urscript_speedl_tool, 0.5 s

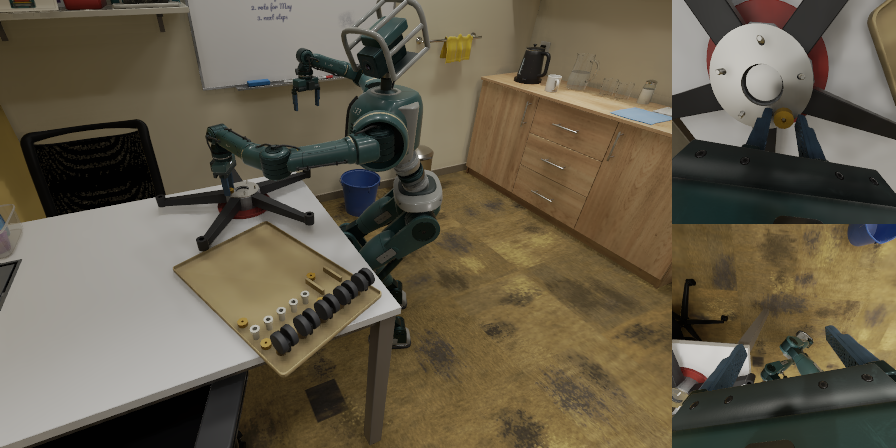R -138 501 1717, -1 100 0, 76 1 66, 110. L -393 648 1188, 1 100 0, -8 0 -100, 33. Base. Camera 733, 0 56 83, 100 1 0

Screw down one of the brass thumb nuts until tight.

speedl(in_tool([0.000, 0.000, 0.000, 0.00, 0.00, 0.00]), a=5) # right
rq_move(0) # right
speedl(in_tool([0.000, 0.000, -0.003, 0.00, 0.00, -2.22]), a=5) # left
rq_move(179) # left
set_base([0.000, 0.000, 0.000])
